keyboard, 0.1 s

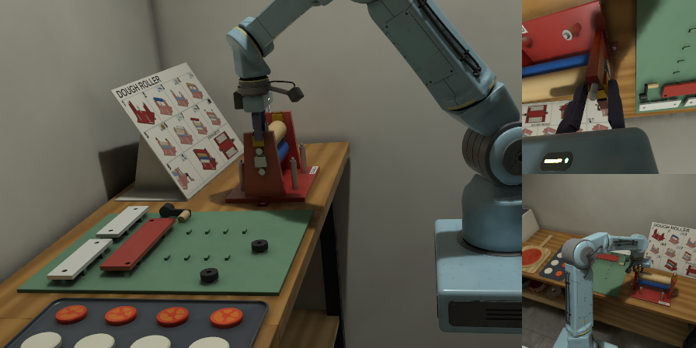R -38 315 1349, -1 100 0, -21 0 -98, 32. Base. Camera 469, -3 29 96, 99 11 0

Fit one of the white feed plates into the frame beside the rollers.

> a1 r10
